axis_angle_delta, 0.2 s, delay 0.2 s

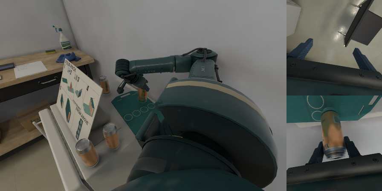R 319 -566 136, -12 -62 -78, 98 -20 1, 53. L 391 545 295, 0 0 -100, 0 100 0, 110. Base. Head -63 38. Camera 69 -77 505, 36 -70 -61, -89 -45 0

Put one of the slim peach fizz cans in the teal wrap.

right position: -2.9 -1.2 -0.9; rotation: -0.59 0.52 0.62 0.1; gripper: 4.7
left position: 0.0 0.0 0.0
base: 0.0 0.0 0.0
head: 0.2 0.0
